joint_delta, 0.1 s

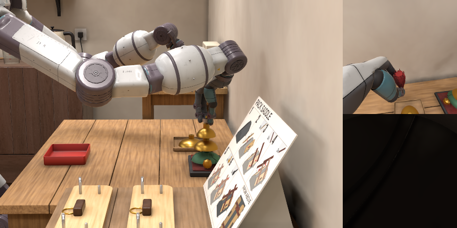R joints 81 23 -35 58 79 -102 -86, 828 -192 182, 0 -1 -100, -31 95 -1, 25, tips 22 34 153, 34 80 155, 8 79 155. L joints 68 29 -34 95 39 -73 48, 857 113 253, 4 -40 -91, -100 -9 -1, 0, tips 22 -44 153, 24 -74 154, 9 -56 78. Torso joints 466. Base. Camera 492 -1942 590, 12 97 -22, 99 -12 0

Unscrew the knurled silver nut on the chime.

R422537554635446627767512t500493500i500507500m500508500 L500500501500501500500499t503480493i503520492m500500500 B500500500
